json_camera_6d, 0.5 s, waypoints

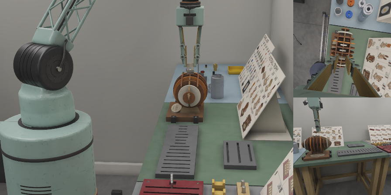R 195 -164 2051, 3 96 28, 99 2 -14, 31. Base. Camera 700, -3 -95 -29
{"arm": {"position": [0.195, -0.164, 2.051], "rotation": [0.142, -0.284, 0.948, 0.989, 0.016, -0.144], "gripper": 0.031}, "base": [0.000, 0.000, 0.000]}

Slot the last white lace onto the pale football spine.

{"arm": {"position": [0.195, -0.155, 2.054], "rotation": [0.143, -0.295, 0.945, 0.989, 0.013, -0.145], "gripper": 0.001}, "base": [0.000, 0.000, 0.000]}
